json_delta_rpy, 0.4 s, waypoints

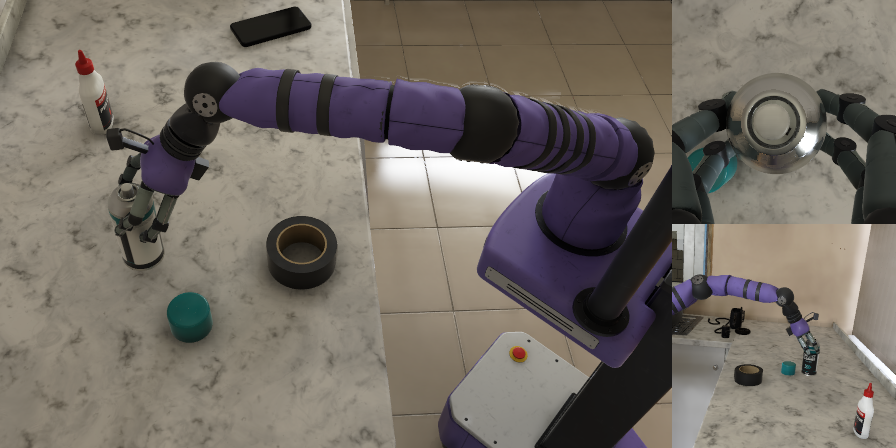R 533 594 151, 34 44 -84, 78 -62 -1, 52, tips 19 -38 146, 18 30 146, -18 31 146, -18 -39 146. Camera -89 899 948, 38 -48 -79, -75 -66 4

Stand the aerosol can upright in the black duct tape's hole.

{"arm": {"position": {"x": -110.1, "y": -117.7, "z": 28.7}, "rotation": {"roll": -0.3, "pitch": 0.1, "yaw": 1.6}, "grip": 0.30, "thumb": {"thumb_x": -0.2, "thumb_y": 16.2, "thumb_z": -2.8}, "index": {"index_x": 0.0, "index_y": -24.1, "index_z": -7.5}, "middle": {"middle_x": 0.0, "middle_y": -25.0, "middle_z": -7.5}, "ring": {"ring_x": 0.0, "ring_y": 25.5, "ring_z": -4.8}}}
